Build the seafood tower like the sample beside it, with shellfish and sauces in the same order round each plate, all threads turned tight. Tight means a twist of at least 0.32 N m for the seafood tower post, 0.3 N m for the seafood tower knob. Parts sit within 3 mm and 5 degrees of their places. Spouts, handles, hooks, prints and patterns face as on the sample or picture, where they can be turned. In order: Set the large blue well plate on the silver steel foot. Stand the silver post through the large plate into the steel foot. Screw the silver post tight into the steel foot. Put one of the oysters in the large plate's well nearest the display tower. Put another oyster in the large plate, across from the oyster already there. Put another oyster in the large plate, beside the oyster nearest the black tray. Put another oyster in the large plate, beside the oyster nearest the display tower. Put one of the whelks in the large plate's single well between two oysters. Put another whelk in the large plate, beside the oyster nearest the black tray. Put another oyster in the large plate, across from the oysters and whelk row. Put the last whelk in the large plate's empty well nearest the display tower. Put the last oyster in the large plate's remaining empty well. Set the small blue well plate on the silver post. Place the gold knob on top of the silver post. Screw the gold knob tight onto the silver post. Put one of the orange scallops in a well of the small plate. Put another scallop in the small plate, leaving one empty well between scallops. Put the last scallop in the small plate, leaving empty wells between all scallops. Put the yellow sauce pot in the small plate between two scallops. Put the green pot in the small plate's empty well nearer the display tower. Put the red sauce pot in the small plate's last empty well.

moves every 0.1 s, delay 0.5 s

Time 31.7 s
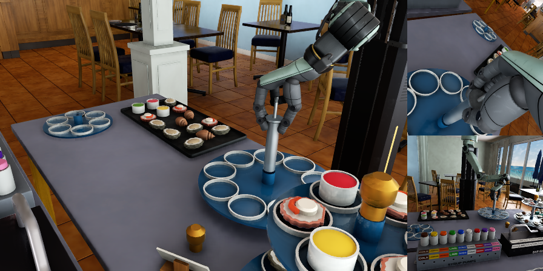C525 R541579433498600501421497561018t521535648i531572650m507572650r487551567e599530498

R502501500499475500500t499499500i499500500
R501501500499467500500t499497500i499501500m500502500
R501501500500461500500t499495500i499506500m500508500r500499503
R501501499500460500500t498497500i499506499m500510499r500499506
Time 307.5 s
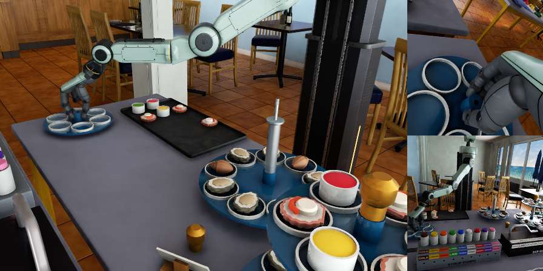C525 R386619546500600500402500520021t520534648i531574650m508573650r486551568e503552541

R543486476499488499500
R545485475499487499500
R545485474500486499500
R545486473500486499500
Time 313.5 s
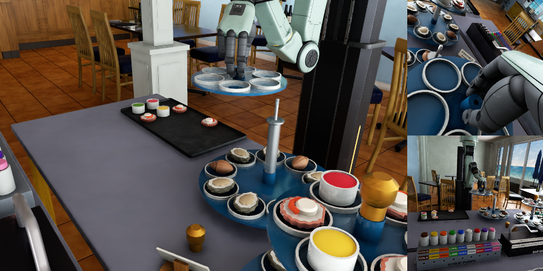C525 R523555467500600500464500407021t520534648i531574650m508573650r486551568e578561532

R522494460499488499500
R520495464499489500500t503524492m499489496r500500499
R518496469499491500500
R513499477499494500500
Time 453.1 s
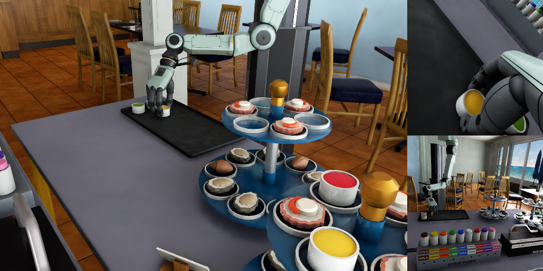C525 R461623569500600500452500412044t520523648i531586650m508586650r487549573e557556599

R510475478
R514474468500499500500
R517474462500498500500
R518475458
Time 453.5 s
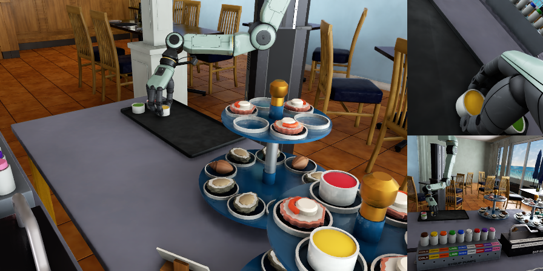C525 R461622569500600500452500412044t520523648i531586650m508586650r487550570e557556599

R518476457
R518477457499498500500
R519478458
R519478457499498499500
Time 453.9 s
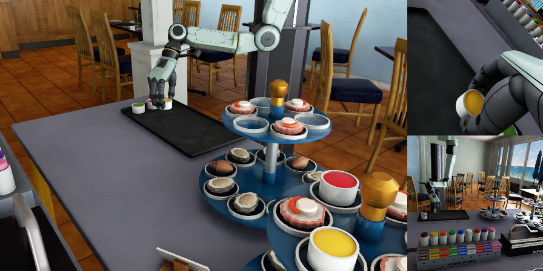C525 R465611560499600500452500412044t520523648i531586650m508586650r487551568e561557597

R519477457
R519477457500499500500
R519477457500498500500
R518477457
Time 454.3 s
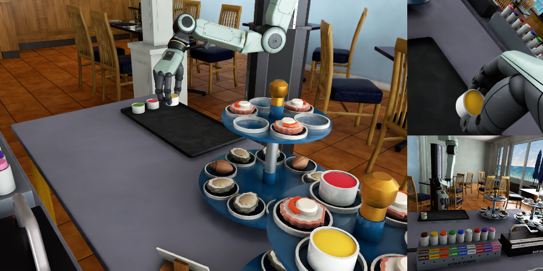C525 R473600541499600500454500411044t520523648i531586650m508586650r487551568e565558593

R519477458499499500500
R519477457499498500500
R519477457
R519477457
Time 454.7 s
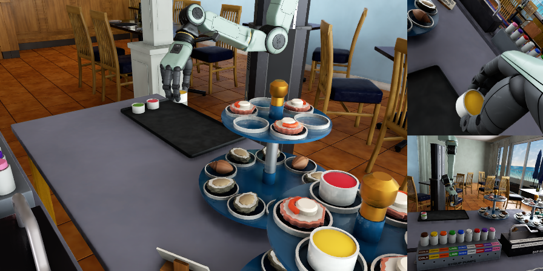C525 R482590522499600501456500410044t520523648i531586650m508586650r487551568e565558588

R519478457499498500500
R519479457
R519479457500499499500
R519480456500498499500
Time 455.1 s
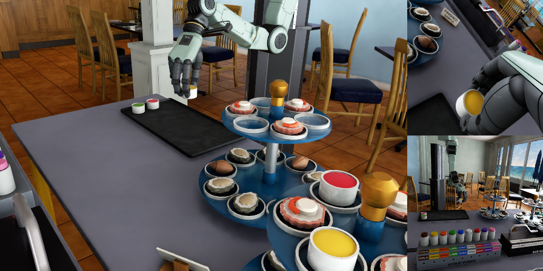C525 R490580503499600500458500409044t520523648i531586650m508586650r487551568e563556579

R519481455499498500500
R520483455
R520484455499499500500
R520486455499498500500
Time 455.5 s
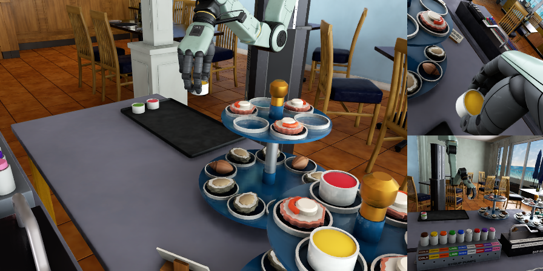C525 R499571483499600500460500408044t520523648i531586650m508586650r487551568e560552568

R520489454
R521494453499498500500
R521498453
R520503454499499501500
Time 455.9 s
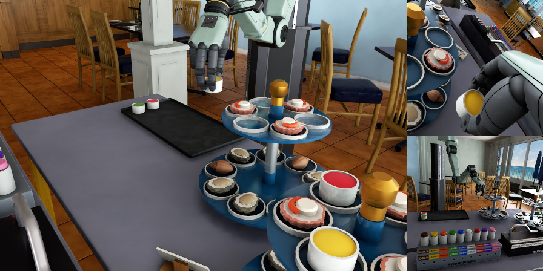C525 R507562463500600500462500408044t520523648i531586650m508586650r487551568e558545555

R519508457499498501500
R515514466
R510517477
R504517490499500500500
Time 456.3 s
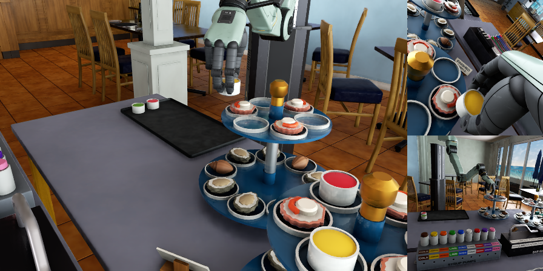C525 R517558442500600500464500407044t520523648i531586650m508586650r487551568e559537541

R500513498
R499508502
R499502501
hold
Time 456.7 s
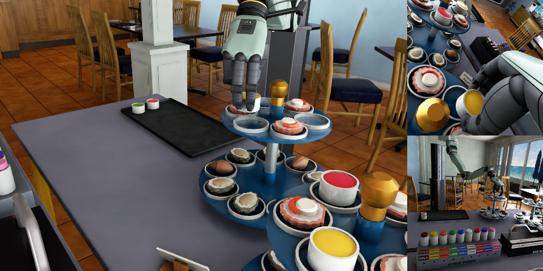C525 R524560425500600501467500406044t520523648i531586650m508586650r487551568e561528530

hold
R500501501t500509499i499496499m500495499r500501499
R500502501t500503500i500498500m500498500r500500499
Rt500499500i500501500m500501500r500499500
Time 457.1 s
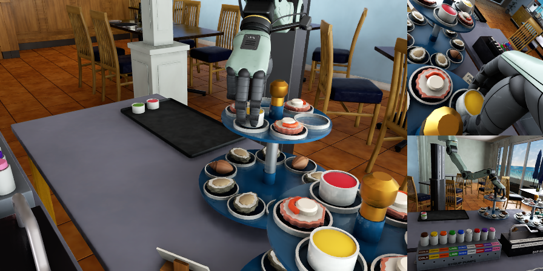C525 R526567420500600500467500406044t520523648i531586650m508586650r487551568e562528529

R500500500r500499501
Ri500501500m500501500r500500501
R500499500t500499500i500501500m500501500
R500493500t500497500i500503500m500503500
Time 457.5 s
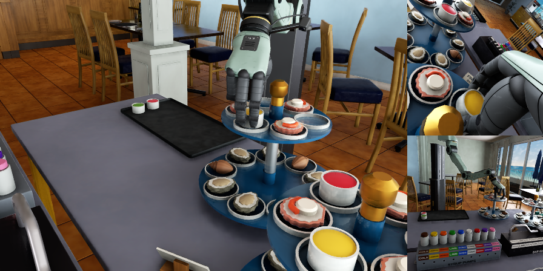C525 R526568421500600500467500406044t520523648i531586650m508586650r487552568e562528529

R500485501t500493500i500508500m500509500r500499503
R497480507500501500500t500491500i500510500m500510499r500499506
R492478515500503500500t500495500r500499506
R485481527500505500500r500499507
R479486537501507500500m500501500r500499505
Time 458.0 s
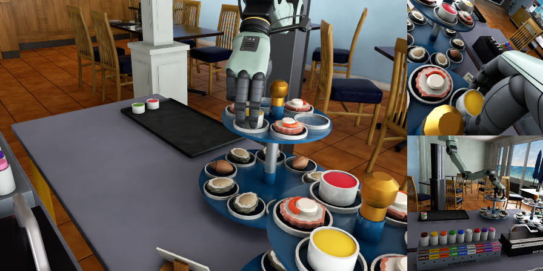C525 R526568420500600500467500406047t519521649i531588650m508588651r487551568e562528529

R475493543501508499500r500499504
R474497545500508499500
R473501546501509500500
R473504546501509500500
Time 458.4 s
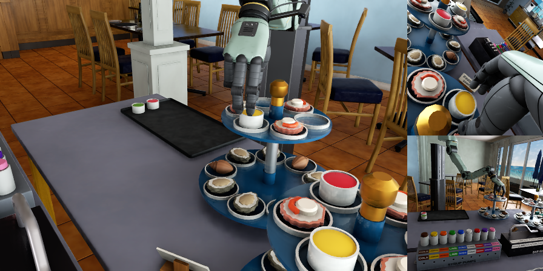C525 R524560424499600499464499407065t519513649i531597650m508598650r487550574e561529530

R474508546501508500500
R474511546501508500500
R474513545501509500500
R474515544501509500500
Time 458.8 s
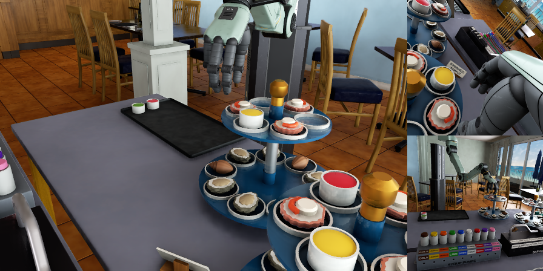C525 R514556442500600499454499411066t519513649i531598650m508599650r487548579e559536540

R475516544501508500500
R475517544501508500500
R475518543501508500500
R475518543501508500500
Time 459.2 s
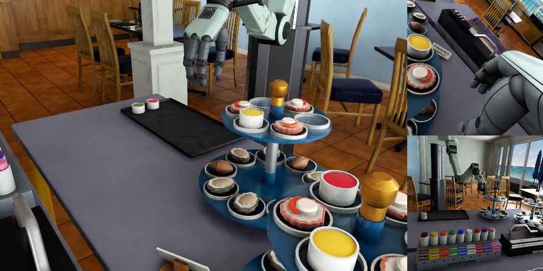C525 R502558462499600499443499418066t519513649i531598650m508599650r487548579e558544552

R476519542500508500500
R476520542500508500500
R476520542501508500500
R476520542501509500500
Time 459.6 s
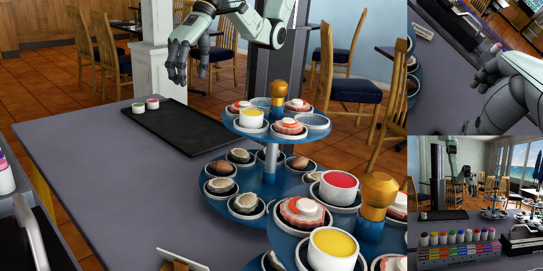C525 R491565482500600499433499426066t519513649i531598650m508599650r487548579e558550564

R476520542501509501500
R476520542500508501500
R476520542500508500500
R476520542501508500500
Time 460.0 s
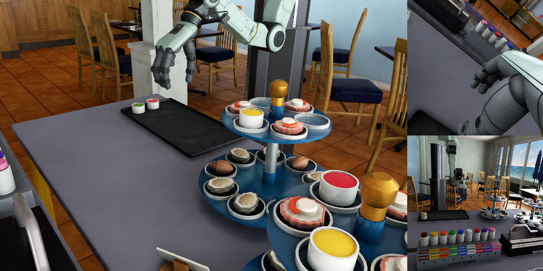C525 R480574501500600499424500435066t519513649i531598650m508599650r487548579e559554574

R476519542501508501500
R476520542500508501500
R476520542500508500500
R476519542501508500500
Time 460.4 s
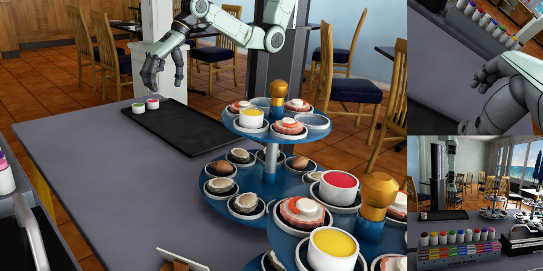C525 R469583520500600499416500445066t519513649i531598650m508599650r487548579e561556582

R476519542501508501500
R476520542500508501500
R476520542500508501500
R476519540501508501500
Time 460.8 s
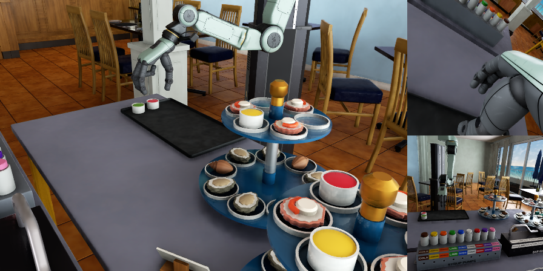C525 R458592539500600499410500456066t519513649i531598650m508599650r487548579e560556588

R479520536501507501500
R483519530501506501500
R488516520501504501500
R493512510
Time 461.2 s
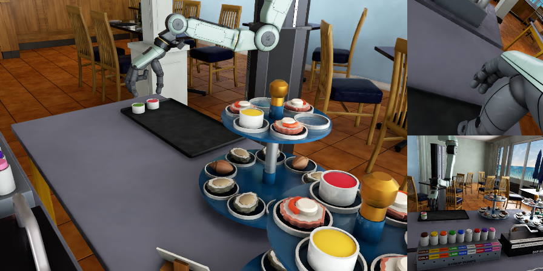C525 R447601558500600499405500468066t519513649i531598650m508599650r487548579e557556592

R498507504500501500500
R500502500
hold
hold
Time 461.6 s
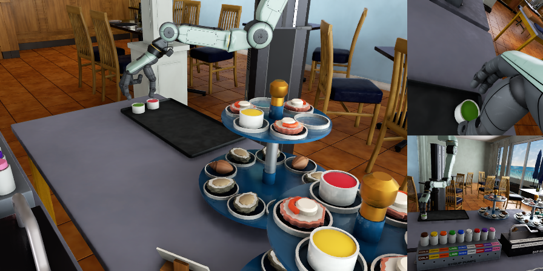C525 R438610574500600499402500478066t519513649i531598650m508599650r487548579e552554595

hold
hold
R499504500t500504500i500497500m500497500
R499510500t500505500i500495500m500495500
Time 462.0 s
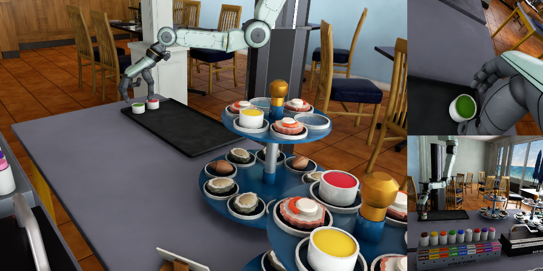C525 R436614577500600499402500480066t519513649i531598650m508599650r487548579e550554596

R499515500t500505500m500495500
R500517500t500504500i500495500m500495500
R500515500t500504500i500494500m500495500
R501510500t500504500i500494500m500495500
R501505500t500504500i500494500m500495500
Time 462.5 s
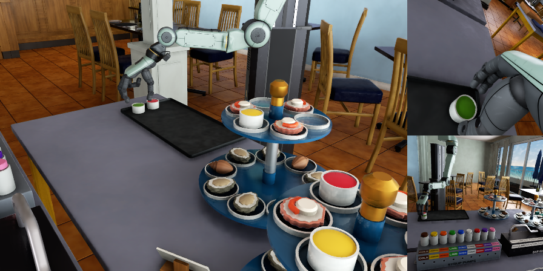C525 R436614577500600500402500480065t519514649i531598650m508598650r487548579e550553596

Rt500504500i500494500m500495500
Rt500499500i500499500m500495500
Rt500502500i499498500m500499500
Rt501507499i499497499m500499499r500500499
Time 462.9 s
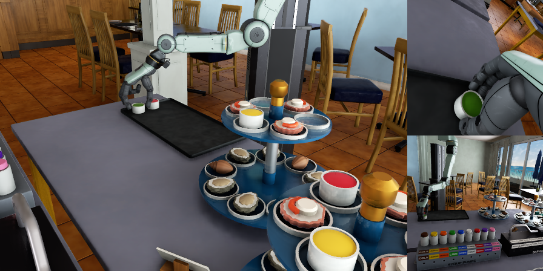C525 R436621577500600500402500480052t519520649i531591650m508591650r487548579e549553596

Rt501512499i499495499m500497499r500500496
Rt501513498i500494499
Rt501513498i499493499m500494499r500500496
Rr500500497
